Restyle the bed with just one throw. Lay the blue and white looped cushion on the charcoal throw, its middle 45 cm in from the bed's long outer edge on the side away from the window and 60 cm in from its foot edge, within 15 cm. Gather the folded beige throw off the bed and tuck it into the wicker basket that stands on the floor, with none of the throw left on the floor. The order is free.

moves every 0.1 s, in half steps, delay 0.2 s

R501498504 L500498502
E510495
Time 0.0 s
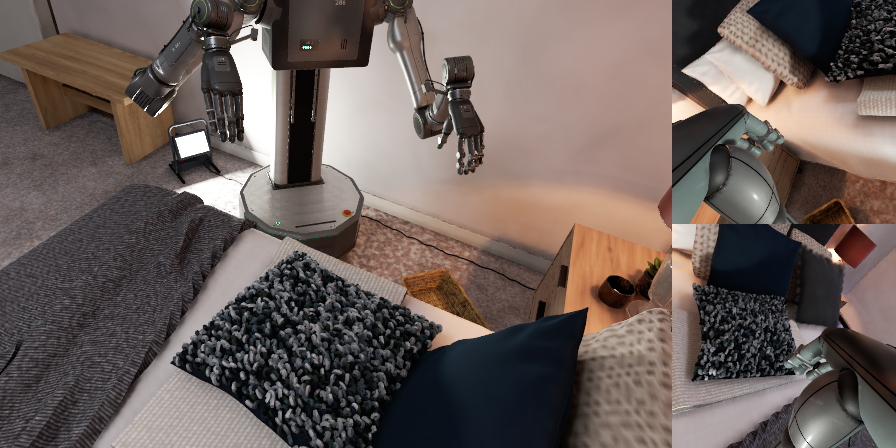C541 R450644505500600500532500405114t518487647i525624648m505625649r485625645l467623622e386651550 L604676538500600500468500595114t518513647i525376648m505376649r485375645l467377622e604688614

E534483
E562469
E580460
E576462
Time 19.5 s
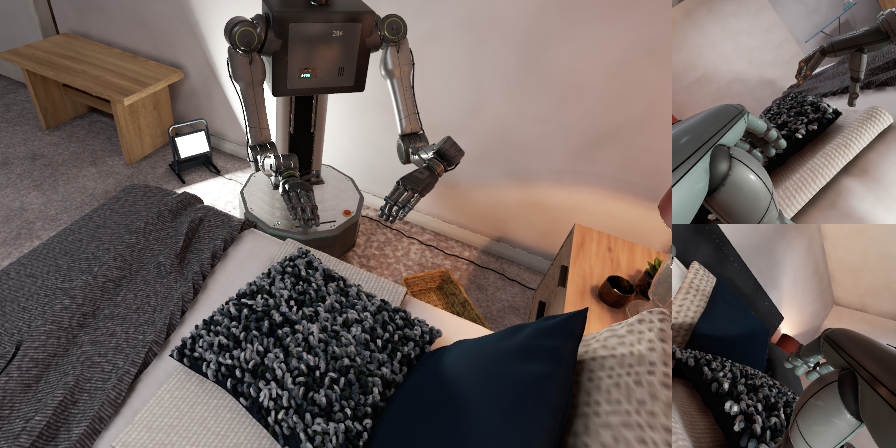C541 R502716492523562426517422440114t518487647i525624648m505624649r485625645l467621624e456741618 L565713511470590470564543564100t518503648i525385650m505386649r485384645l467384626e594717613

R505558468498506502500
R505550462498506502500
R507538454
R509528449
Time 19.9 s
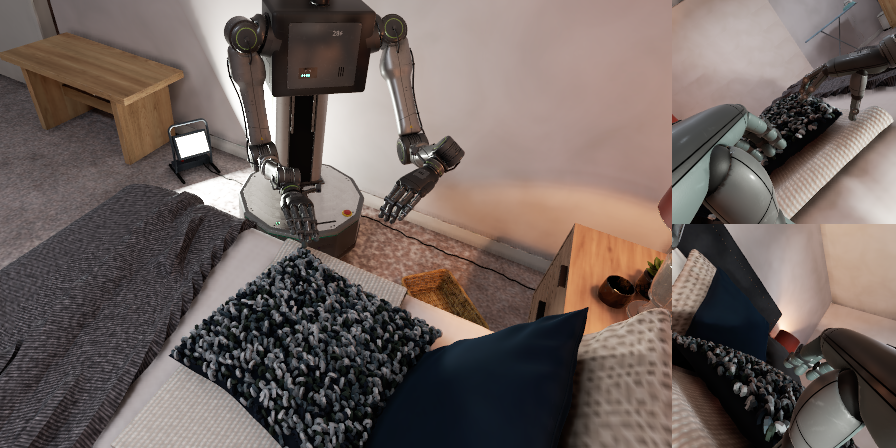C541 R503726488521562424516421440114t518487647i525624648m505624649r485625645l467621624e455741618 L565713511470590470564543564100t518503648i525385650m505386649r485384645l467384626e594717613

R508516445500502500500
R508504443
R509494441
R509486441
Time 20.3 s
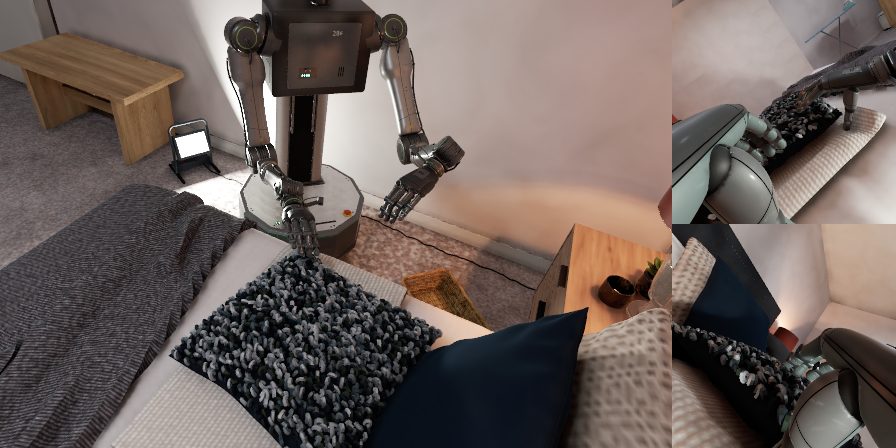C541 R504731480519561423515421440114t518487647i525624648m505624649r485625645l467621624e455740611 L565713511470590469564543564100t518503648i525385650m505386649r485384645l467384626e594717613

R507482440
R508482443t501500500
R507482451
R506484460
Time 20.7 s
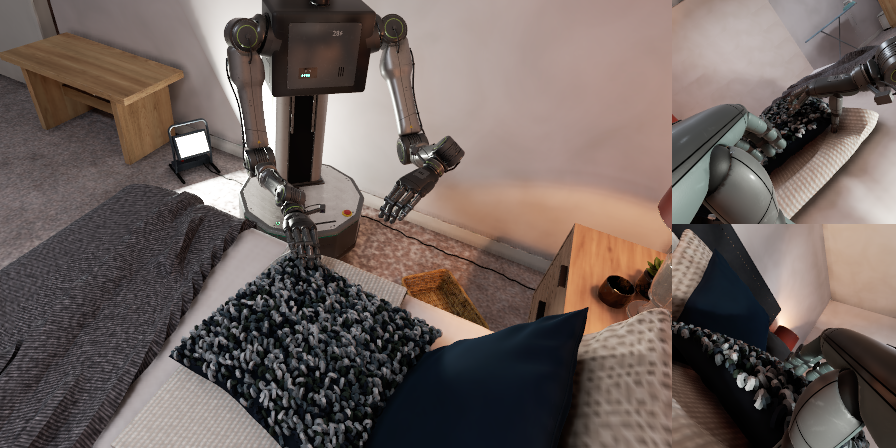C541 R505730470519562424514421440114t518486647i525624648m505624649r485625645l467621624e454737601 L565713511470590469564543564100t518503648i525385650m505386649r485384645l467384626e594717613

R502490474t499503501
hold
Rt499505501
hold
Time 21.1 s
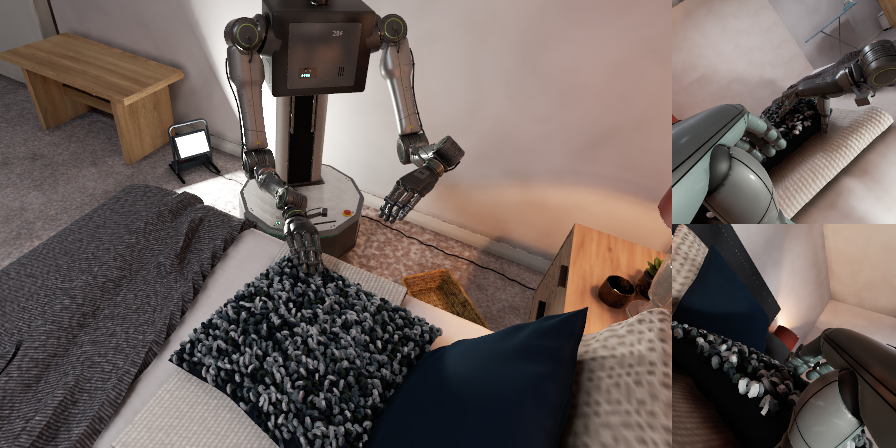C541 R506728463518562424514421440114t519484646i525624648m505624649r485625645l467621624e454734594 L565713511470590469564543564100t518503648i525385650m505386649r485384645l467384626e594717613

Rt499505501
hold
Rt499504501
Rt499505501l500502499
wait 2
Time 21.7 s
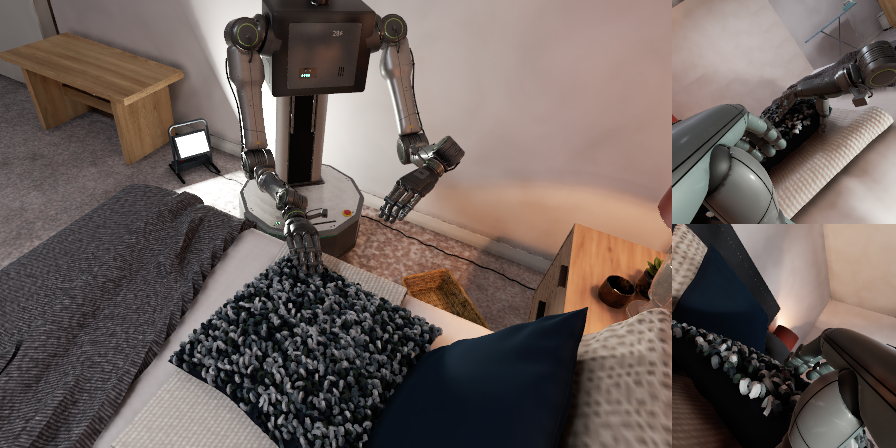C541 R506728463518562423514421440114t518488647i525624648m505624649r485625645l467621623e454734593 L565713511470590469564543564100t518503648i525385650m505386649r485384645l467384626e594717613

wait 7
Rt499506502i500497501m500497500r500497500l500498501
Rt499505502i500495501m500495500r500495500l500496502
Rt500504501l500498501
Rt500501500i500496500m500495500r500496500
Ri500496500m500495500r500496500
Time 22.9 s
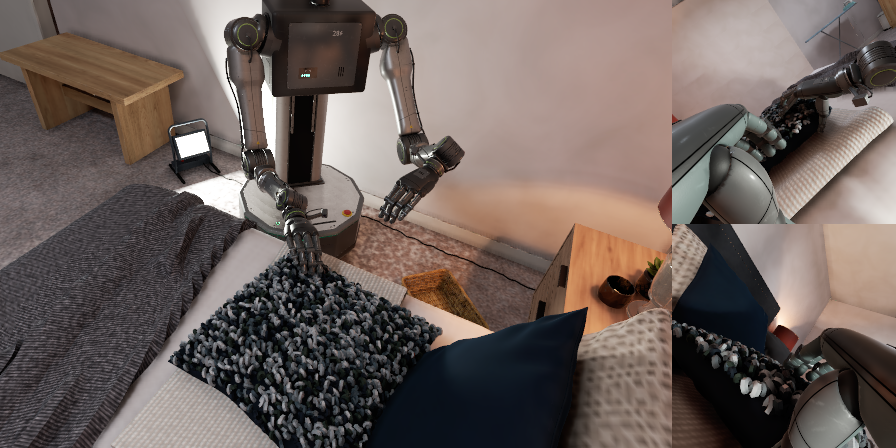C541 R506728463518562423514421440111t518492648i525621649m505622649r485622645l467620624e454734593 L565713511470590469564543564100t518503648i525385650m505386649r485384645l467384626e594717613

Ri500496500m500495500r500496500
Ri500496500m500495500r500496500l500503499
Ri500496500m500495500r500496500
Ri500496500m500495500r500496500
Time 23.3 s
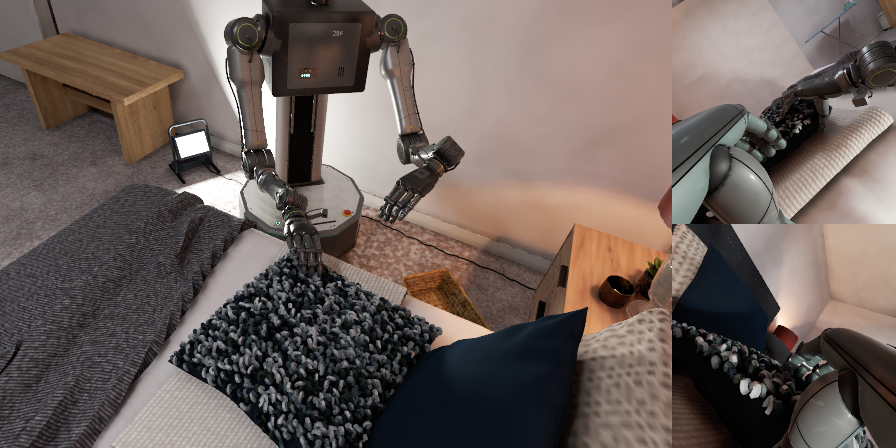C541 R506728463518562423514421440106t519491647i525615649m505615649r485616645l466621623e454734593 L565713511470590469564543564100t518503648i525385650m505386649r485384645l467384626e594717613

Ri500496500m500495500r500496500
Ri500495500m500495500r500496500
Ri500495500m500495500r500496500
R498498500500500500500i500495500m500495500r500496500
Ri500495500m500495500r500496500
Ri500494500r500496500
R500500500i500494500m500495500r500495500
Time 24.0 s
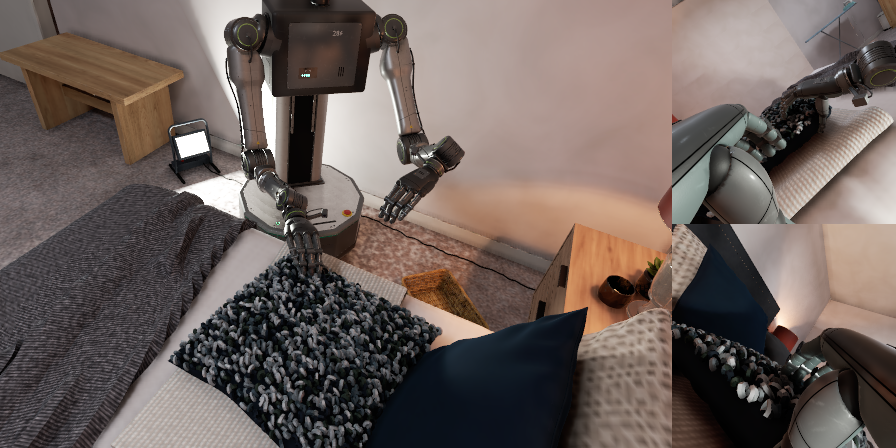C541 R506728463518561423514421440100t519490647i525608649m505609649r485607645l467621623e454734593 L565713511470590469564543564100t518503648i525385650m505386649r485384645l467384626e594717613

Ri500494500m500495500r500495500
Ri500494500m500495500r500495500
Ri500494501m500495500r500495500
Ri500494501m500495500r500495500
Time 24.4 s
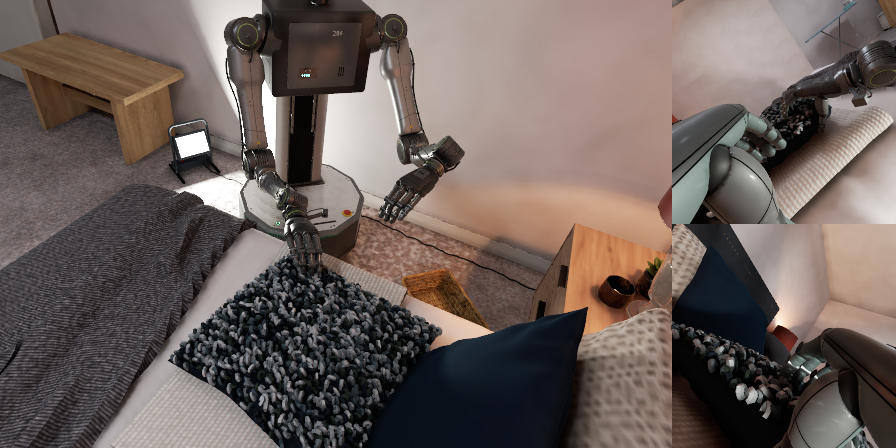C541 R506728463518561423514421440097t519490647i525604649m505605650r486601645l467621623e454734593 L565713511470590469564543564100t518503648i525385650m505386649r485384645l467384626e594717613

Ri500495500m500495500r500495500
Ri500497500m500495500r500495500
Ri499496500m500495500r500495500
Ri499496500m500495499
Rm500495499r500495499
Ri500496500m500494499r500495499
Ri500496500r500495500
Ri500496500r500495500
Ri500495500m500495500r500495500
Rm500495500r500495500
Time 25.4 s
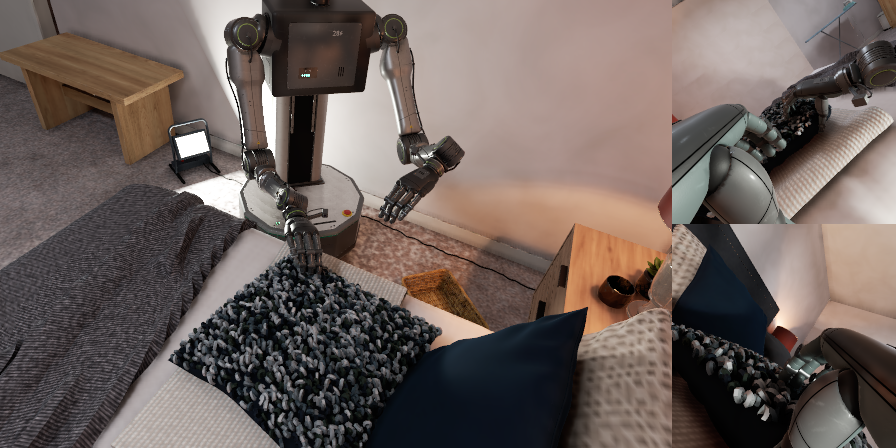C541 R507728463518561423514421441090t519490647i525597650m505598649r485594645l467621623e454734593 L565713511470590469564543564100t518503648i525385650m505386649r485384645l467384626e594717613

Ri500495500m500495500r500494500
Ri500495499m500494499
Ri500494499r500498499
Ri500495500m500494500r500499499
Ri500495500m500499500
Ri500495500
Ri500494500
Rt499514503i499494499m500496499r500499500l500499501
Rt499528503i499488498m500492498r500497500l500498501
Rt500539501i499482496m500489497r500496499
Rt500532500i499483497r500496499l500501500
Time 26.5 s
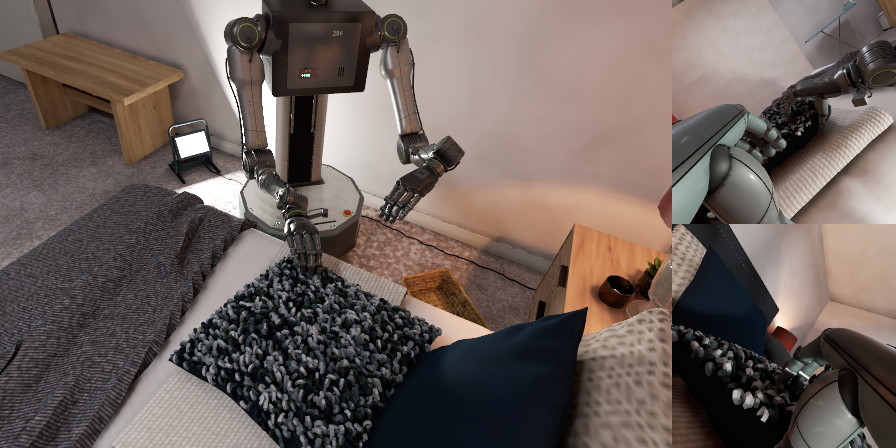C541 R507727463518561423514421441084t519492648i525591650m505596650r485592645l467621624e454734593 L565713511470590469564543564100t518503648i525385650m505386649r485384645l467384626e594717613

Rt501529499i500485497m500490498r500496499
Rt500526498i500486497m500490499l500499500
Rl500498501
Rt500525497i499486497m500489498r500497500l500497501
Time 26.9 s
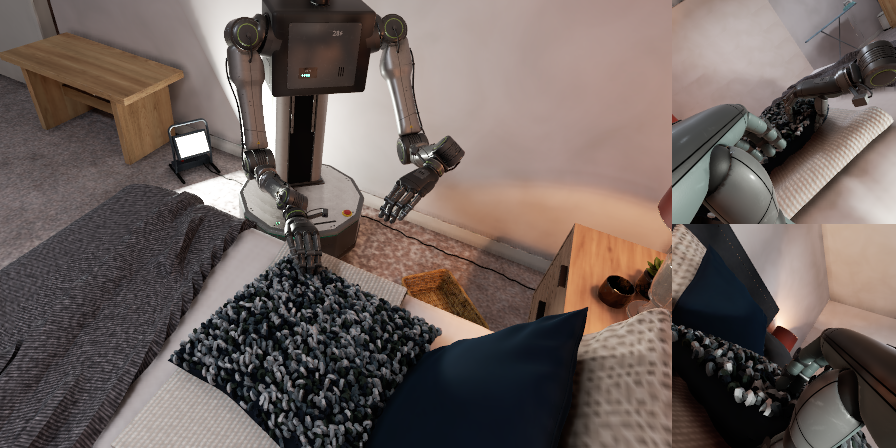C541 R507728463518561423514421440060t519509650i525583648m505592648r485590644l467620624e454734593 L565713511470590469564543564100t518503648i525385650m505386649r485384645l467384626e594717613

Rt500525497i499486497m500487498l500497501
Rt500526496i499485496m501486497r500497500l500497501
Rt500527495i499483496m501485497r500497500l499497501
Rt500529495i499482496m501483497r500497500l499497501
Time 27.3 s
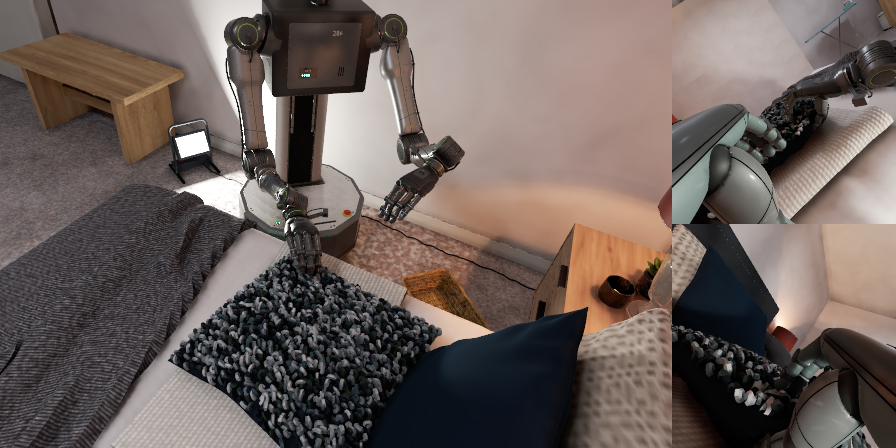C541 R507727463518561423514421441054t520513649i525580648m504590649r485588644l468612628e454734593 L565713511470590469564543564100t518503648i525385650m505386649r485384645l467384626e594717613

Rt500530494i499480495m501482496r500497500
Rt500532494i499479495m501481496r500497500
Ri499479494m501481495r500497500
Rt500533493i499479494m500481495r500497500
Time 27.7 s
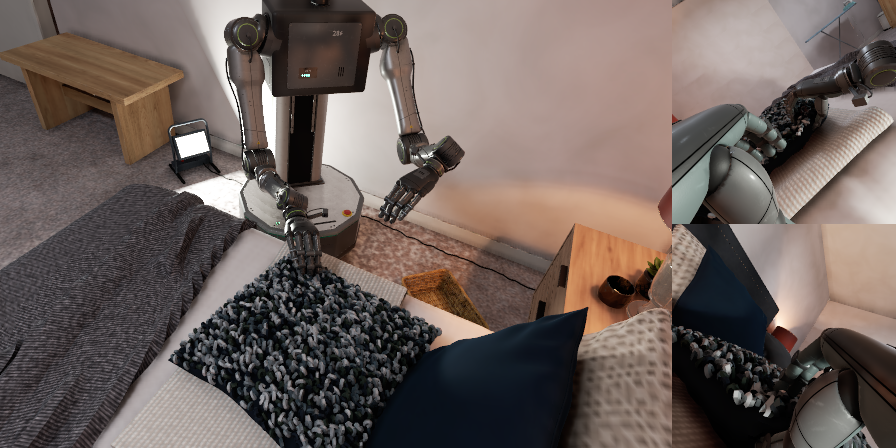C541 R507727463518561423514421441050t520514649i525577649m505587650r485585644l468603631e454734593 L565713511470590469564543564100t518503648i525385650m505386649r485384645l467384626e594717613

Rt500534493m500481495r500497499
Ri498479493m501481494r500497499
Rt500535493i498479493m501480494r500497500
Rr500498500
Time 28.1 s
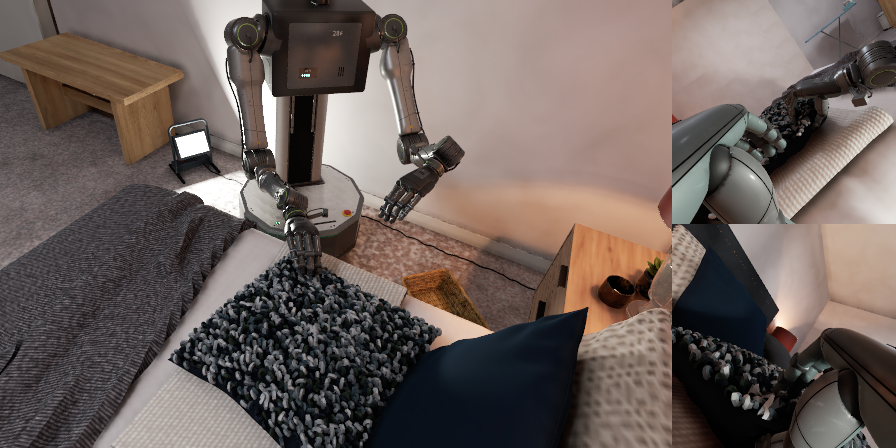C541 R507727463518561423514421441046t521515648i526574650m504584651r485582644l468603631e454734593 L565713511470590469564543564100t518503648i525385650m505386649r485384645l467384626e594717613

R496500499i499479493m501480494r500498500
R496488497506498503500t500537492i499478492r500497500
R496472497508498503500m501480493
R498450498510496503500r500497499
R498434500512494504500i498478492r500496499l500503499
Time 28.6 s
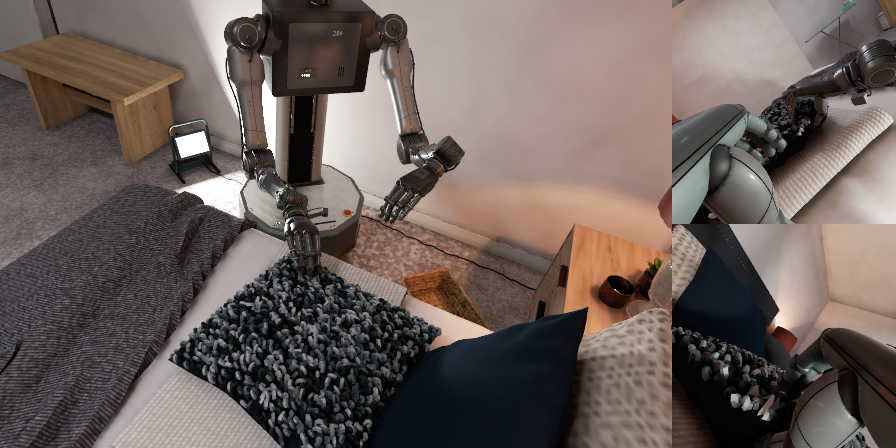C541 R506726462518561423514421440044t520515648i525572650m505581652r485579644l468603631e454734593 L565713511470590469564543564100t518503648i525385650m505386649r485384645l467384626e594717613

R498422500512492504500t500538492m501480493
R500416502514492504500i499478492
R500412502514492504500m501482493
R500412502514492504500t501538491i499481493m501482494r500498500
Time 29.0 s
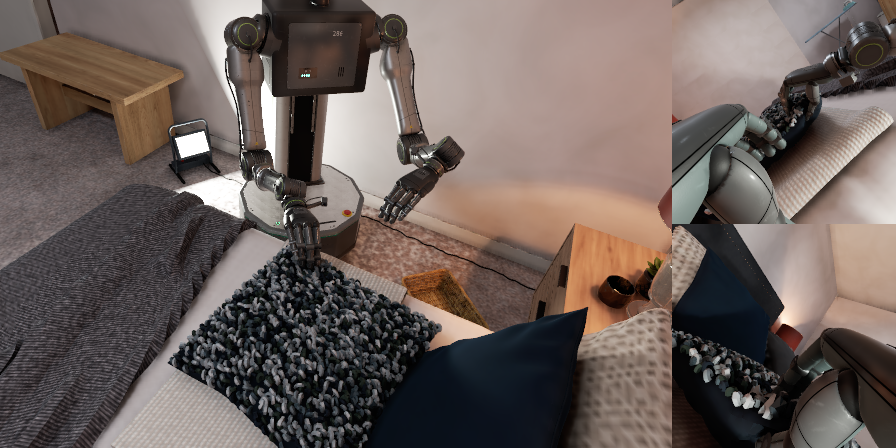C541 R506717462519566427517425436041t520515648i524569650m504578652r485577644l468603631e453732589 L565713511470590470564543564100t518503648i525385650m505386649r485384645l467384626e594717613

R502412502514492504500t501536491m501481494
R502412502514492504500t501533491i499489496m501481494r500498500
R500412502512494504500t500531491i500491497m501481493r500498500
R500418502512494504500t500532491i500491497m501480493r500498500
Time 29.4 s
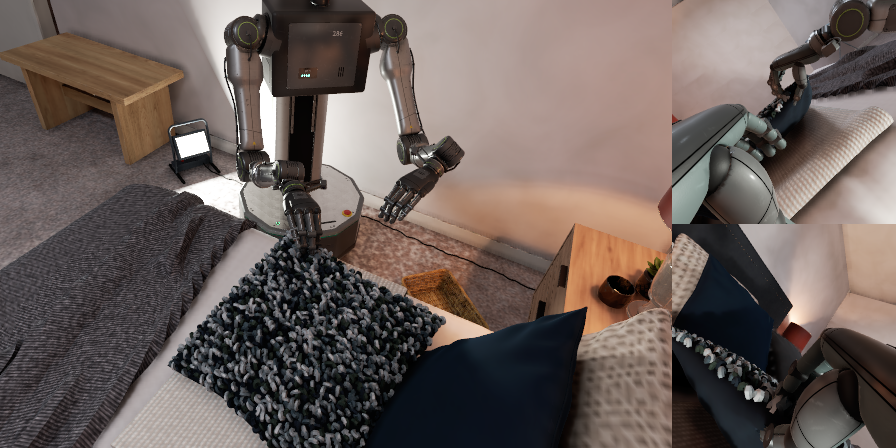C541 R506704462521571432521429432020t521526648i524553645m505575652r485575644l468603631e451728581 L565713511470590470564543564100t518503648i525385650m505386649r485384645l467384626e594717613

R497430504510494503500i499491497
R499448504510494501500t499534490i497491497m501481493r500498500
R499468504t499535489i496491496m501481492
R499482504t499536489i498490495m500480492r500498500
